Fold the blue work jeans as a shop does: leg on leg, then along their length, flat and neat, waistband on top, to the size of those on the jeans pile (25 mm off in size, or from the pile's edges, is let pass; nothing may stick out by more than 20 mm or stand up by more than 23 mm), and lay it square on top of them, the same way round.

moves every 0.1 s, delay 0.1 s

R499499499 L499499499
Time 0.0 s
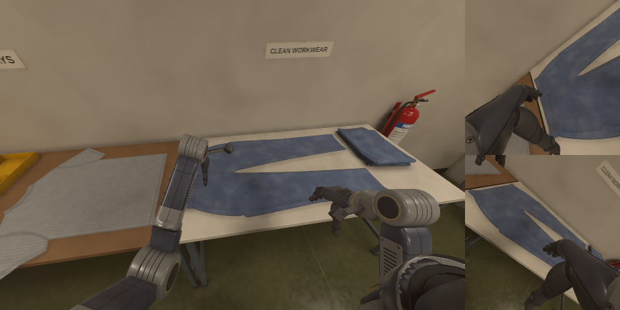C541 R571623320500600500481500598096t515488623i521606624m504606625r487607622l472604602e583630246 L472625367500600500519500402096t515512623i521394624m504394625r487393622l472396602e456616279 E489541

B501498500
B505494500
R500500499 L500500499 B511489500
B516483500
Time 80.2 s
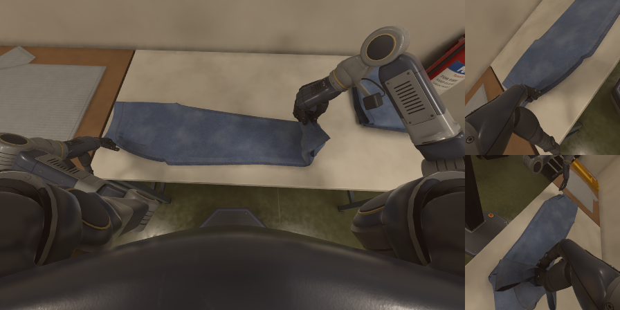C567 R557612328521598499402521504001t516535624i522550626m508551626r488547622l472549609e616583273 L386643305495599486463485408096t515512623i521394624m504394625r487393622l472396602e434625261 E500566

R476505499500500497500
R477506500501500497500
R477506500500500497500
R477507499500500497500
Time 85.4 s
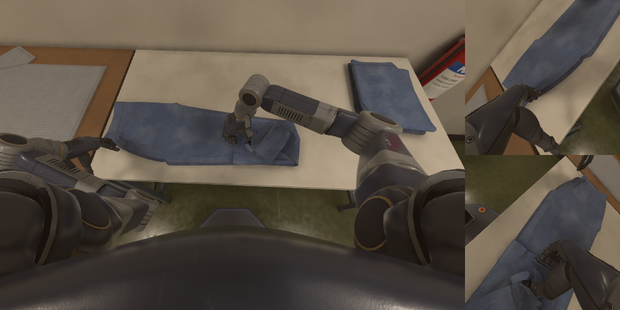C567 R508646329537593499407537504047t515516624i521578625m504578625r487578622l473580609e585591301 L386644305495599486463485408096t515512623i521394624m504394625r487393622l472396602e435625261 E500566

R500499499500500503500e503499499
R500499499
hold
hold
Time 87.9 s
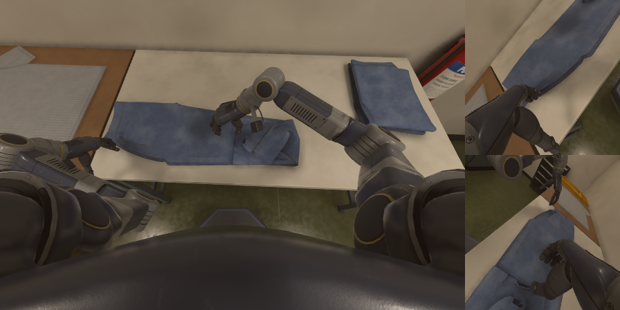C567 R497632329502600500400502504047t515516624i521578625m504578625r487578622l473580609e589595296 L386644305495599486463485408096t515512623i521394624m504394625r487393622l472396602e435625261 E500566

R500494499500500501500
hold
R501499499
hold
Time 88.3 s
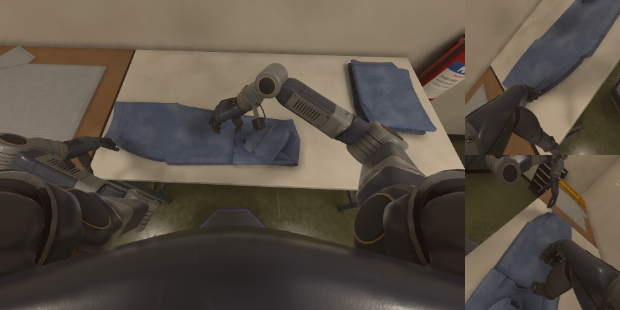C567 R496630329500600499400500504047t515516624i521578625m504578625r487578622l473580609e589595296 L386643305495599486463485408096t515512623i521394624m504394625r487393622l472396602e435625261 E500566

hold
R502500499501501500500t500501500r500497500l500497500
R504500499501502500500t500510499i500495500m500498500
R506499498500503501500t500503500i500497500m500497500r500497500l500498500
R509499497500504501500t500508499i500495500l500499500
R512500497500506500500t501518496i500490498m500494499
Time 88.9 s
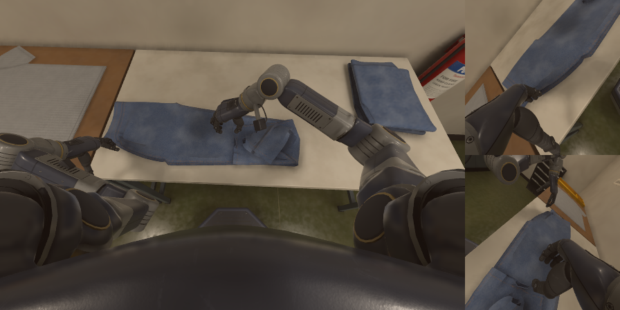C567 R498630329500600500400500507039t515522624i521574625m504577625r487575622l473577609e590596294 L386643305495599486463485408096t515512623i521394624m504394625r487393622l472396602e435625261 E500566

R513500497500507500500t500498500i501500500m500498500
R515500497500508500500i500503500
R516500496500509500500t499488502
R516501496500509500500
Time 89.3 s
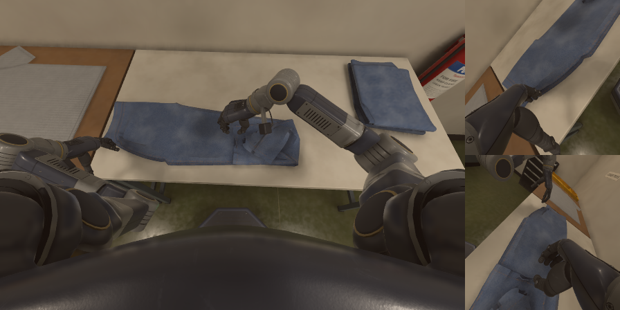C567 R503630328499600500401499517033t516525623i521572625m504573625r487575622l473577609e594598289 L386643305495599486463485408096t515512623i521394624m504394625r487393622l472396602e435625261 E500566

R516501496500509500500
R515501496500509500500e510502486
R515501496500509500500
R515501497500509499500
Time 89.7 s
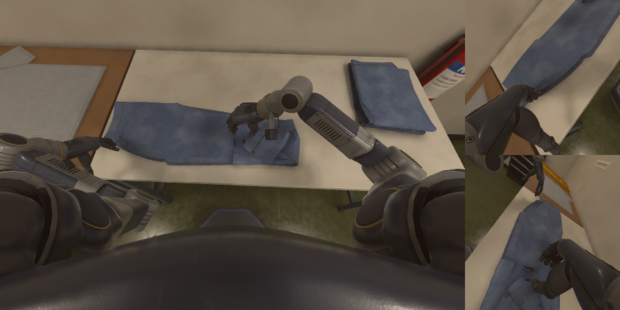C567 R510631327499600500405499531039t515520624i521574625m504574625r487575622l473577609e599600281 L386643305495599486463485408096t515512623i521394624m504394625r487393622l472396602e435625261 E500566

R514502496500509499500
R513502496500509500500
R513503496500509500500
R514505495500509500500
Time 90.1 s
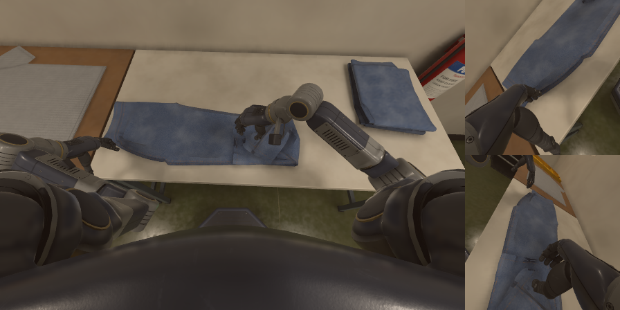C567 R517632326500600500411499546039t515520624i521574625m504574625r487575622l473577609e602603272 L386643305495599486463485408096t515512623i521394624m504394625r487393622l472396602e435625261 E500566

R515509495500509500500
R515512496500509500500
R512515496500509500500
R507516497500507500500
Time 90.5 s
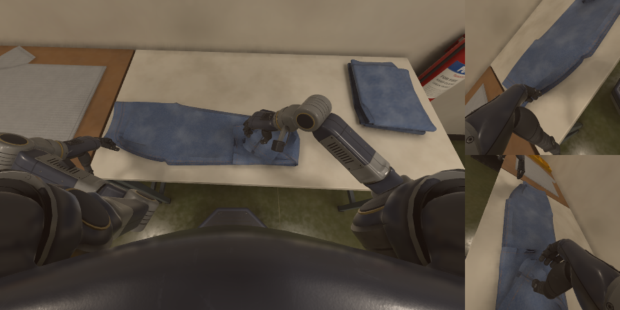C567 R523636324499600500417499556039t515520624i521574625m504574625r487575622l473577609e603606264 L386643305495599486463485408096t515512623i521394624m504394625r487393622l472396602e434625261 E500566

R503516498500505500500
R502515499
R501513499
R501511499
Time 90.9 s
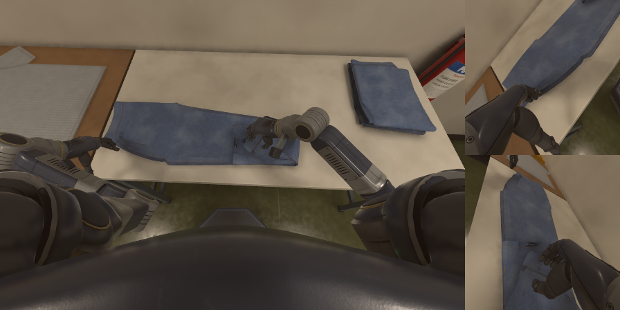C567 R525643324499600500422499563039t515520624i521574625m504574625r487575622l473577609e602609257 L386643305495599486463485408096t515512623i521394624m504394625r487393622l472396602e435625261 E500566

R500507500
R500503499
hold
hold
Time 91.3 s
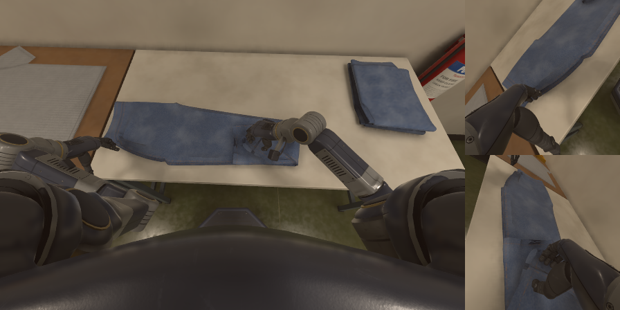C567 R525646324499600500422499563039t515520624i521574625m504574625r487575622l473577609e601610256 L386643305495599486463485408096t515512623i521394624m504394625r487393622l472396602e435625261 E500566

hold
R500500499
R500502499
R500503499
R500503499
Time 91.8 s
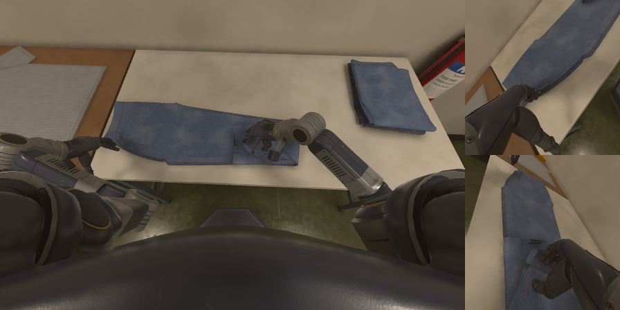C567 R525647324499600500422499563039t515520624i521574625m504574625r487575622l473577609e601610256 L386643305495599486463485408096t515512623i521394624m504394625r487393622l472396602e435625261 E500566

R501503499
R501503499500501499500
R500503499
R500503499500500500500
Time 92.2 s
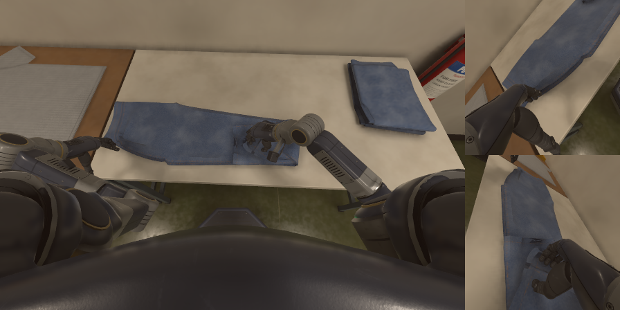C567 R525648324500600500423500563039t515520624i521574625m504574625r487575622l473577609e601610255 L386643305495599486463485408096t515512623i521394624m504394625r487393622l472396602e434625261 E500566

R500503499
R500503499
R501504499
R501504499
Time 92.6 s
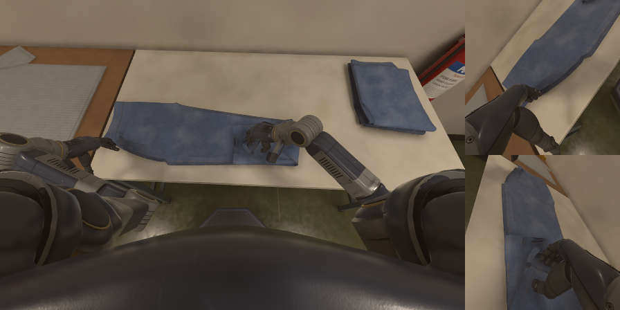C567 R525650324500600500423500563039t515520624i521574625m504574625r487575622l473577609e601611255 L386643305495599486463485408096t515512623i521394624m504394625r487393622l472396602e435625261 E500566

R500503499
R500503499
R500504499
R500505499i501500501
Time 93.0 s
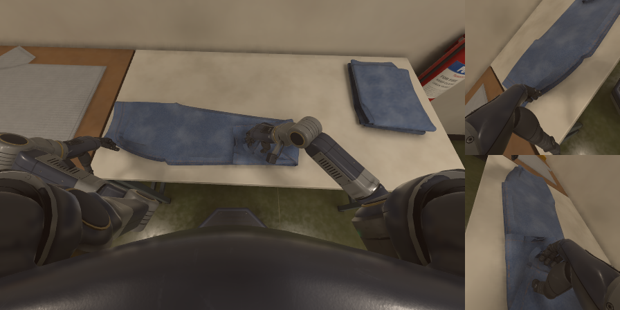C567 R525651324500600500423500563039t515520624i521574625m504574625r487575622l473577609e600611255 L386643305495599486463485408096t515512623i521394624m504394625r487393622l472396602e435625261 E500566

R500505499
R501499499m500501501
hold
Rt500500501
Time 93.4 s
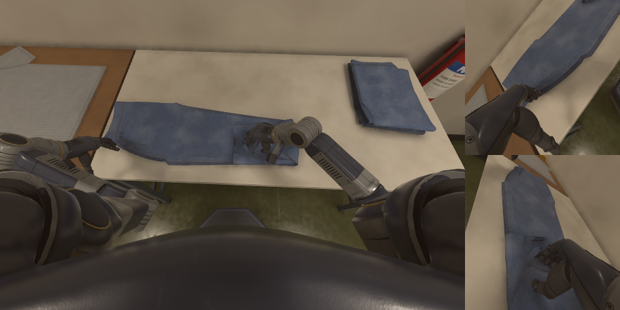C567 R525651324500600500423500563039t515520624i521574626m504574625r487575622l473577609e600611255 L386643305495599486463485408096t515512623i521394624m504394625r487393622l472396602e435625261 E500566

R500501499
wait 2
Rt500506500i500493500m500494500r500495500l500496500
R500500499t500507500
Rt500507499i500493499r500495500l500496500
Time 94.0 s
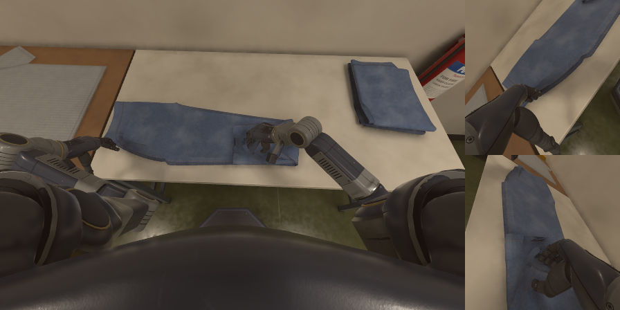C567 R525651324500600500423500563038t515520625i521573626m504573626r487574622l473576609e600611255 L386643305495599486463485408096t515512623i521394624m504394625r487393622l472396602e435625261 E500566

Rt500507499i500492499m500494499r500494500l500496500
Rt500507499i500493499m500494499r500495500l500496500
R501500499t500505500m500494500r500494500l500495500
Rt500505500i500495500m500495500r500494500l500495500
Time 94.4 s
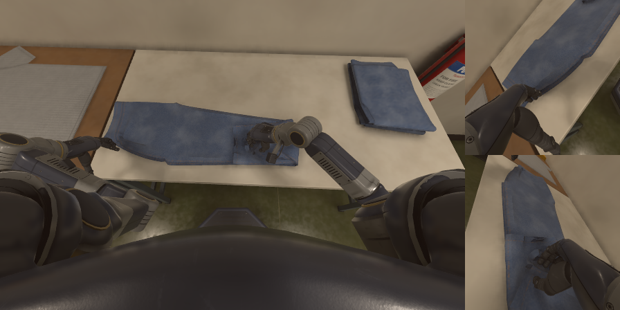C567 R524651324500600500423500563023t515527625i522564625m504566625r487567622l473571609e600611255 L386643305495599486463485408096t515512623i521394624m504394625r487393622l472396602e435625261 E500566

Rt500505500i500496500m500495500r500494500l500495500
R500500499t500506500i500495500m500494500r500494500l500495500
Rt500506500i499494500m500495500r500494500l500494500
Rt500506500m500495500r500494500l500494500
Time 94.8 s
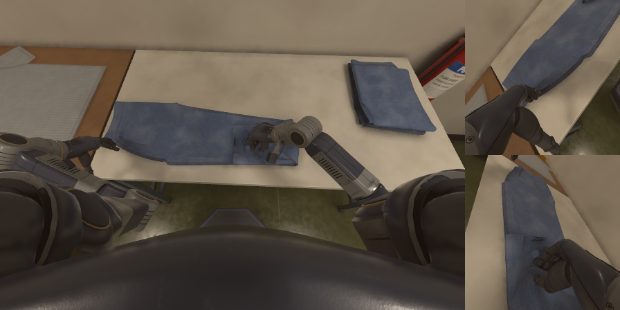C567 R525651324500600500423500563014t515531625i522559625m504560626r487560622l472565609e600611255 L386643305495599486463485408096t515512623i521394624m504394625r487393622l472396602e435625261 E500566

R500500499t500507500i500494500m500494500r500494500l500494500
Rt500507499i500494499m500494499r500494499l500494500
Rt500508499i500494499m500494499r500493499l500494500
Rt500510499i500494499m500494500r501494499l500494500
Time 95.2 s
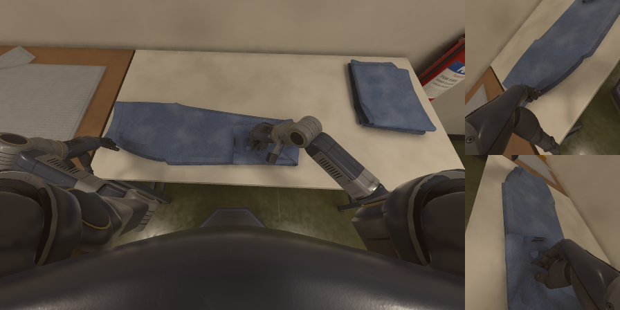C567 R524651324500600500423500563003t515536626i521554626m504554626r487553622l472557610e600611255 L386643305495599486463485408096t515512623i521394624m504394625r487393622l472396602e435625261 E500566

R501499499t500505499m500494500l500494500
Rt500509498m500497499
R501501499t502525491i498487495m501493496r500498500
Rt504539482i498481491m501490493
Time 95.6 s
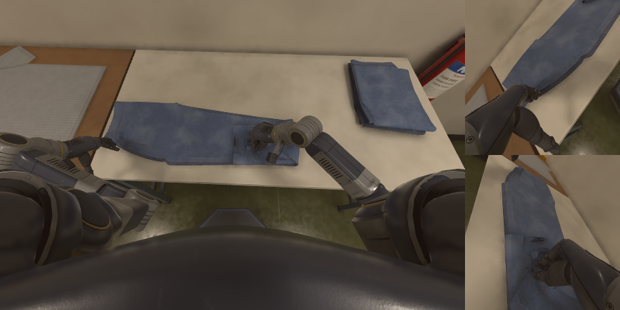C567 R525650324500600500423500563001t515535626i522551626m504551627r488548622l472550610e601611255 L386643305495599486463485408096t515512623i521394624m504394625r487393622l472396602e435625261 E500566

R500500499t505546477i497477489m501487493
hold
Rt506544477
R501500500t505544477
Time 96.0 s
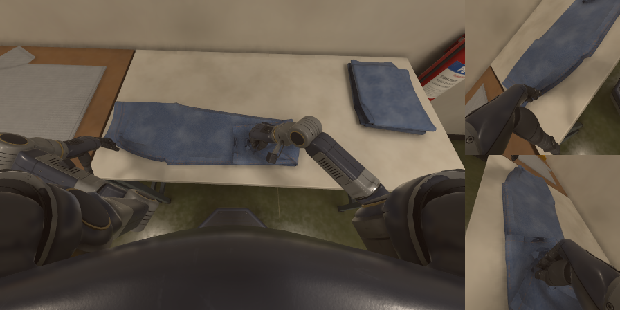C567 R524651324500600500423500563000t515538626i521552626m501551626r487548622l472550610e600611255 L386643305495599486463485408096t515512623i521394624m504394625r487393622l472396602e435625261 E500566

hold
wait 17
R500498499
R500495500500501500500
R500492501500502500500
